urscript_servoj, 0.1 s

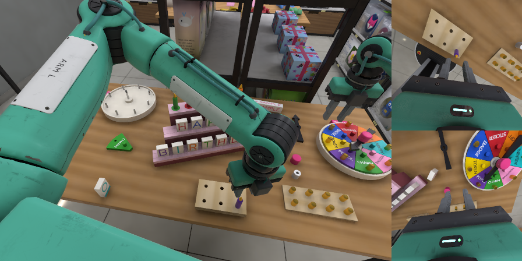R joints 91 40 -87 85 -90 94 -141, 670 -252 980, 0 -1 -100, 10 -100 0, 30. L joints 103 11 -104 122 94 -75 139, 371 -31 928, 2 2 -100, 50 -87 -1, 30. Torso joints 599. Base. Camera 131 22 1389, 64 21 -74, 31 -95 0
servoj([1.5876, 0.7019, -1.5124, 1.4778, -1.5698, 1.6450, -2.4639]) # right
rq_move(184) # right
servoj([1.7941, 0.1945, -1.8227, 2.1305, 1.6371, -1.3098, 2.4228]) # left
rq_move(184) # left
set_torso([0.599])
set_base([0.000, 0.000, 0.0000])

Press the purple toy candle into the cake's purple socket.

servoj([1.7694, 0.1841, -1.8440, 2.1280, 1.6015, -1.2942, 2.4372]) # left
set_base([0.000, 0.000, -0.0003])
